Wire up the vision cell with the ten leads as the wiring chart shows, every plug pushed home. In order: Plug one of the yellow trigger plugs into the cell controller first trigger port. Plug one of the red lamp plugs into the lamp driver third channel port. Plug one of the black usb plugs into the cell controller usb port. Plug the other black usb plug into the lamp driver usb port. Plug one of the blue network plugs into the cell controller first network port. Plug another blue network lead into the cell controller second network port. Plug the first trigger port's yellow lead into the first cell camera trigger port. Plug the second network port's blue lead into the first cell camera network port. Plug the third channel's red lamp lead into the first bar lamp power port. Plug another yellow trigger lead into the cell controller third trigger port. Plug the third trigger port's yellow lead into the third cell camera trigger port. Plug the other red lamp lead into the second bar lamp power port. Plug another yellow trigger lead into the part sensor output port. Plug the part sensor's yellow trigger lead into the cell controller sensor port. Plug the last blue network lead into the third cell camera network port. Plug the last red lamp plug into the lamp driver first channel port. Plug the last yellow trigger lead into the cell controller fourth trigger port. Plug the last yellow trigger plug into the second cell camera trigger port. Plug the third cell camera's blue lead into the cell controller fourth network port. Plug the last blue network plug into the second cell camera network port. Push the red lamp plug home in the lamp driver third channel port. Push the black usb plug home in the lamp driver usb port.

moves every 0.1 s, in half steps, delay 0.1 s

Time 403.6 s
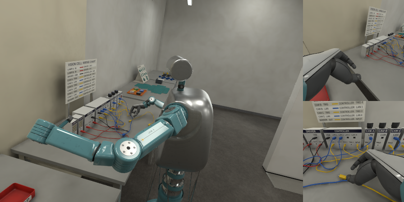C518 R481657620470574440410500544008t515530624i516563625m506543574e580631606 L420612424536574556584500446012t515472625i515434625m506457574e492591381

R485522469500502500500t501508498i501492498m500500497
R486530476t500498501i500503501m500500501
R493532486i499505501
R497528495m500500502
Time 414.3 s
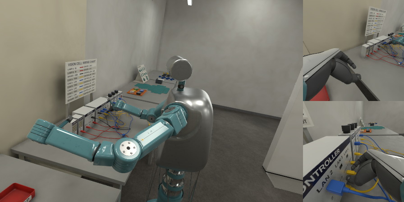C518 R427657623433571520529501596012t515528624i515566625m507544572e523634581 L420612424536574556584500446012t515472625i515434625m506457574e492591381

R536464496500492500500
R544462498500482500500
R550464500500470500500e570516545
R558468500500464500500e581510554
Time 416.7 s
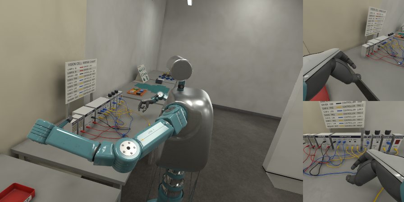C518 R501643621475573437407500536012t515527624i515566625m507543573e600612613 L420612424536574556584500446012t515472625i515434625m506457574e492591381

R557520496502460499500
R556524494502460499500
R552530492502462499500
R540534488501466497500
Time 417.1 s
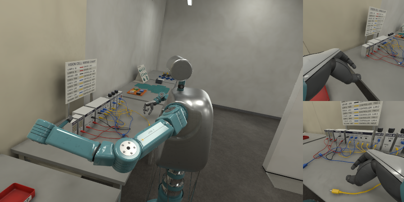C518 R514648620493574433400499509012t515527624i515566625m507543573e600613612 L420612424536574556584500446012t515472625i515434625m506457574e492591381

R527532487501474497500
R515532486500484500500
R507528486500494500500
R503516491
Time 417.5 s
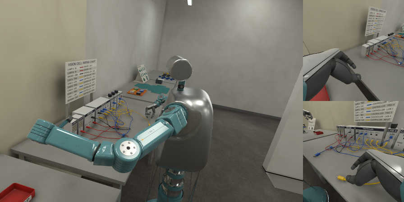C518 R519655617505574433400499493012t515527624i515566625m507543573e598614612 L420612424536574556584500446012t515472625i515434625m506457574e492591381

R501506497
hold
hold
hold
R501504487
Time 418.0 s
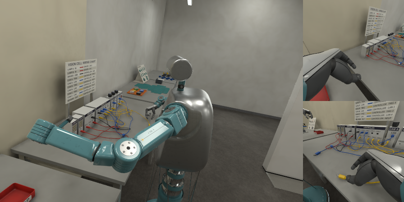C518 R520656616505574433400500493012t515527624i515566625m507543573e599615612 L420612424536574556584500446012t515472625i515434625m506457574e492591381

R503510472
R505520461
R504528459500498500500
R503534472
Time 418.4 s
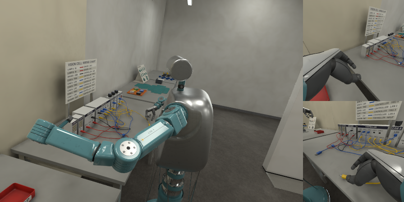C518 R520658611505574433400500493012t515527624i515566625m507543573e601616609 L420612424536574556584500446012t515472625i515434625m506457574e492591381

R503536486
R499530496e498504497
R499520498
R500510500
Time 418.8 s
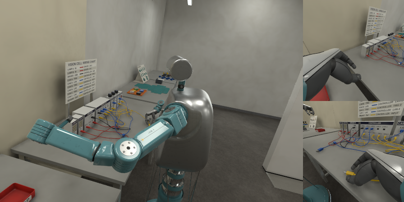C518 R521665607505574433400500492012t515527624i515566625m507543573e601619607 L420612424536574556584500446012t515472625i515434625m506457574e492591381

hold
hold
Rt500507499i501492498m500500499 L500500500
Rt501518495i503481494m500500497
Rt503530489i505471488
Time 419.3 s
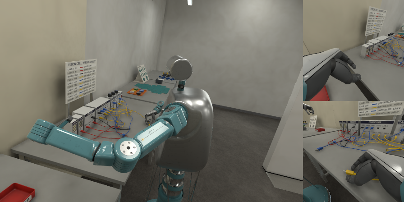C518 R521666607505574433400500492011t516528624i515565625m507543573e601619607 L420612424536574556584500446012t515472625i515434625m506457574e492591381

Rt503529487i505474487m500500497
Rt502521492i503481492m500500497
Rt501513496i501488496m500500497
Rt501508498i501492498m500500497
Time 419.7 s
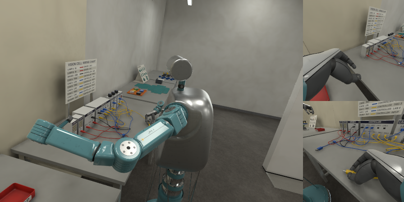C518 R521667607506574433400500492000t516536622i517557623m507543570e601619607 L420612424536574556584500446012t515472625i515434625m506457574e492591381

Ri500491497m500500497
R500498500t502511497i502488496m500500497
R500494500
R500490500t502512496m500501497
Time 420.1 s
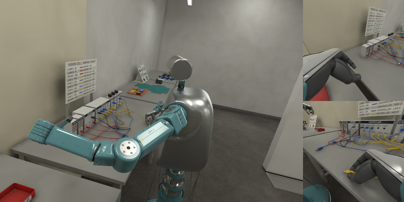C518 R521666607505574433400500492000t516535623i517557624m507543566e601619607 L420612424536574556584500446012t515472625i515434625m506457574e492591381

R500480500
R500470500
R501460497
R500458500
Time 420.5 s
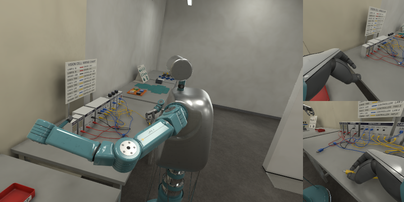C518 R521662607505574433400500492000t516536623i517557624m507544563e602617607 L420612424536574556584500446012t515472625i515434625m506457574e492591381

R500464500
R500472500t502513496i502487496m500501500
R500484500
hold
